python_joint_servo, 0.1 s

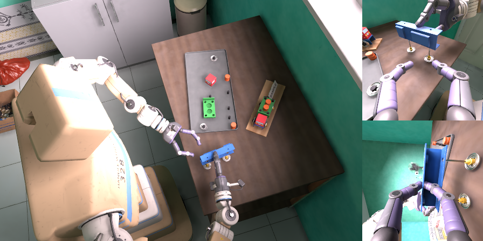R joints 55 33 -116 72 39 34 -111, 426 -55 108, 26 97 -3, 1 -3 -100, 0, tips 0 -6 145, 0 7 146. L joints 24 37 -75 110 6 -22 125, 367 21 65, 55 -73 -41, -80 -60 0, 40, tips 0 29 146, 0 -28 147. Torso joints 538. Base. Camera 222 -399 1257, 11 42 -90, 93 -37 -6
right.servo_j([0.958, 0.568, -2.024, 1.249, 0.689, 0.595, -1.942])
right.gripper.move(0.000)
right.move_thumb(0.000, -0.006, 0.145)
right.move_index(0.000, 0.007, 0.146)
left.servo_j([0.415, 0.640, -1.311, 1.916, 0.107, -0.382, 2.190])
left.gripper.move(0.040)
left.move_thumb(0.000, 0.029, 0.146)
left.move_index(0.000, -0.028, 0.147)
torso.move(0.538)
base.move(0.000, 0.000, 0.000)

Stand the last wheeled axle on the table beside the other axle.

right.servo_j([0.929, 0.558, -2.005, 1.217, 0.709, 0.613, -1.937])
right.move_thumb(0.000, 0.014, 0.134)
right.move_index(0.000, -0.026, 0.123)
